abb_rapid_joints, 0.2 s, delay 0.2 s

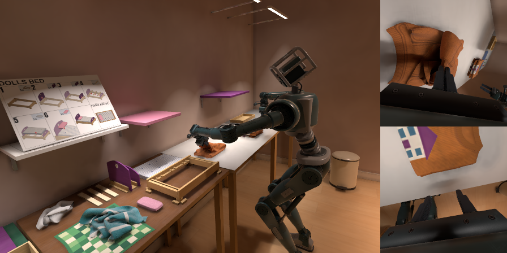R joints 117 83 -110 129 -82 93 -133, 325 -329 929, -1 1 -100, -1 -100 -1, 60. L joints 71 50 -77 72 124 -67 11, 555 220 858, 8 -72 -69, 1 -69 73, 3. Torso joints 322. Base. Camera -254 1430 1362, 60 -76 -25, -80 -60 -7
T_ROB_R: MoveAbsJ [117.3,82.6,-110.2,129.4,-82.3,93.0,-133.2], vmax, fine, tool0;
T_ROB_R: g_MoveTo 59.8;
T_ROB_L: MoveAbsJ [70.8,50.5,-76.6,71.8,123.9,-67.2,11.2], vmax, fine, tool0;
T_ROB_L: g_MoveTo 3.3;
Set_torso [321.9];
Set_base [0.0,0.0,0.0];

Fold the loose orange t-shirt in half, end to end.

T_ROB_R: MoveAbsJ [117.2,82.6,-110.3,129.4,-82.4,92.9,-133.2], vmax, fine, tool0;
T_ROB_L: MoveAbsJ [66.1,49.8,-76.1,64.2,129.2,-68.1,0.9], vmax, fine, tool0;
T_ROB_L: g_MoveTo 1.7;
Set_base [-0.1,0.0,0.0];
